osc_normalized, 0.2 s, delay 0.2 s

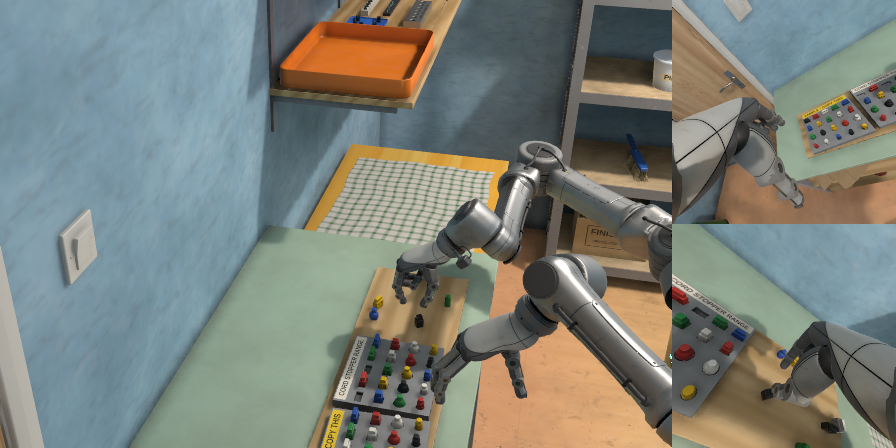R 613 -263 81, 2 -1 -100, 97 -26 2, 14, tips 15 29 134, 16 72 135, 7 46 80, -11 43 71. L 549 246 279, 0 0 -100, -100 0 0, 104, tips 9 10 133, 25 -112 135, 6 -113 135, -11 -113 131. Base. Camera 751 1284 1164, 2 -86 -50, -100 -2 1

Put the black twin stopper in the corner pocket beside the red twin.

[-0.111, -0.337, -0.045, 0.001, 0.009, -0.009, 0.72, 0.000, 0.000, 0.000, 0.000, 0.000, 0.000, 0.000, 0.000, 0.000, 0.000, 0.000, 0.000, 0.000, 0.000, 0.000, 0.000, 0.000, 0.000, -1.00, 0.000, 0.000, 0.000, 0.000, 0.000, 0.000, 0.000, 0.000, 0.000, 0.000, 0.000, 0.000, 0.000, 0.000, 0.000]
